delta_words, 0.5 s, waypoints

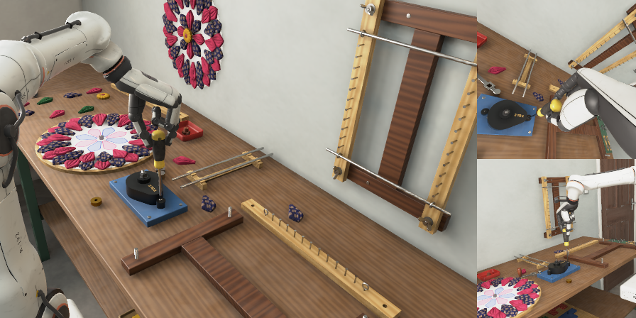R -169 499 929, 4 100 -7, 94 -2 35, 12, tips 26 42 176, 26 88 178, 9 64 89, -14 61 79, -31 59 73. Base. Camera 1524, 3 50 86, 100 -5 0

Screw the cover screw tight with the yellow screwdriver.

R left 2 down 1 near 1 tipnear 1 cw 49 close 12t504537486i502465486m500499501r500499501l501500501 B500499500
